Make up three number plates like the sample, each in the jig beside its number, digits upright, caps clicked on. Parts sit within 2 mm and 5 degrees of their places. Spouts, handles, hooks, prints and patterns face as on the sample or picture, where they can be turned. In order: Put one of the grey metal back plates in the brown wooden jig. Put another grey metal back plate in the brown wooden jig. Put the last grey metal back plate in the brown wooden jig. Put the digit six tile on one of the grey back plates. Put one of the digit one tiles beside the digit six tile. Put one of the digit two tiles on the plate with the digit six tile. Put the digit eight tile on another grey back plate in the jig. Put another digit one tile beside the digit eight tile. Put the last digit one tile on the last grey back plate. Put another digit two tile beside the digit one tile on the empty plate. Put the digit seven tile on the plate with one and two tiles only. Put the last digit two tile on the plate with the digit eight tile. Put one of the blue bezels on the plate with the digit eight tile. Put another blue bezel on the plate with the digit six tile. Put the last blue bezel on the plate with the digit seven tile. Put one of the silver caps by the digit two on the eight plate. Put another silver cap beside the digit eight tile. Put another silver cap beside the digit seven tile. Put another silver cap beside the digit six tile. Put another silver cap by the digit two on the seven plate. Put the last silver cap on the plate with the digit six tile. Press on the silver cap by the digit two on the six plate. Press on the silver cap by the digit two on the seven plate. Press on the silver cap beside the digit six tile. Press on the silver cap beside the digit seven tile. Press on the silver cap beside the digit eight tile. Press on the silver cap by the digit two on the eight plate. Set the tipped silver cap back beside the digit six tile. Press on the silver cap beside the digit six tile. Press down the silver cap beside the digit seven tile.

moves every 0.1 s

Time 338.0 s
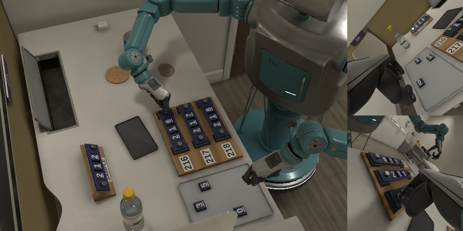C552 R497794486514598487574481435000t521544580i517547624m507544575e494737569 L568768396500600500595500532022t516479607i516427608m507456574e662739402

hold
R499516503
R499518504
Ri499502500
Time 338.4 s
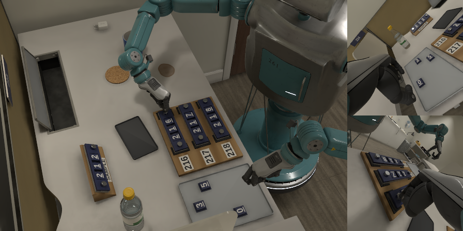C552 R497794486514598487574481435000t521544580i517547624m507544575e494737569 L568768396500600500595500532022t516479607i516427608m507456574e662739402

R499516503
R499512502i499503501
R500507501
R500503500
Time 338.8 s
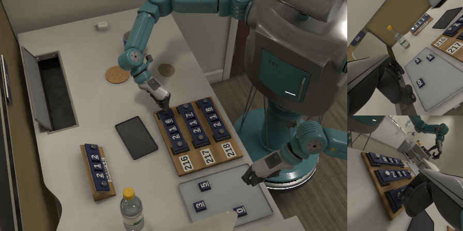C552 R496794486513598488574482435000t521544580i517548625m507544575e494737569 L568769396500600500595500532022t516479607i516427608m507456574e661739402

R501499499i499501500
R501496499e499494498
R502493500
R505492501i500499500
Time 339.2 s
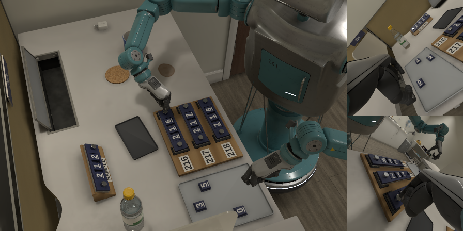C552 R497792486513598489574483435000t521544580i517549625m507544575e493735569 L568769396500600500595500532022t516479607i516427608m507456574e661739402

R511493504i500498500
R522494508i500499500
R532496511
R535498512
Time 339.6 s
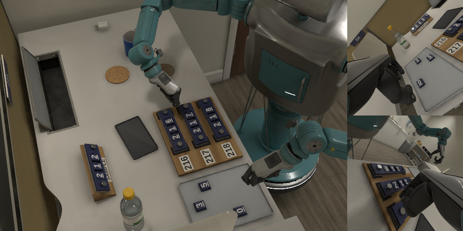C552 R508790489513599488574483435000t521544580i517548625m507544575e495734575 L568768396500600500595500532022t516479607i516427608m507456574e661739402

R532501510
R522505507
R512507504
R505505502
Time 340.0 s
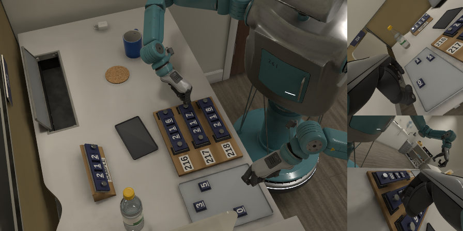C552 R516792492513599489574483435000t521544580i517548625m507544575e496734580 L568769396500600500595500532022t516479607i516427608m507456574e662739402

hold
hold
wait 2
R499504500
R498507501
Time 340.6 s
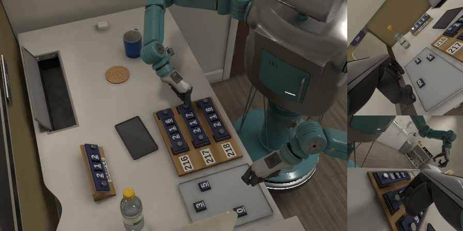C552 R516792492513598489574483435000t521544580i517548625m507544575e496735580 L568769396500600500595500532022t516479607i516427608m507456574e661739402

R499507501
R499506501
R499506501
R499507501
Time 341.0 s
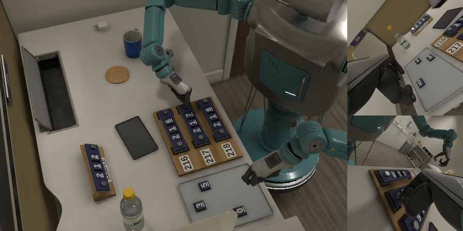C552 R515794492513598488574482435000t521544580i517548625m507544575e496735580 L568768396500600500595500532022t516479607i516427608m507456574e662739402

R499508501
hold
hold
R499510502
R499513503
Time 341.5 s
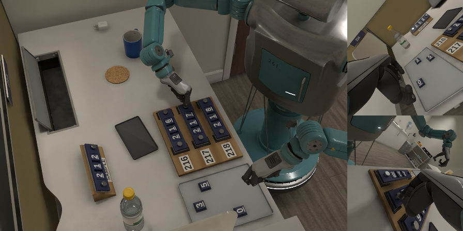C552 R515794492514598488574482435000t521544580i517548625m507544575e496735580 L568769396500600500595500532022t516479607i516427608m507456574e662739402

R498516503
R498519504i500499500
hold
R498519503502499501500
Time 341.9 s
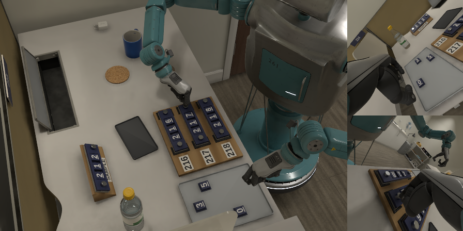C552 R515794492514598487574481435000t521544580i517549625m507544575e496736580 L568768396500600500595500532022t516479607i516427608m507456574e662739402

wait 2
R498518503
R499517503
R499513502i500498499e499498498
R500508501
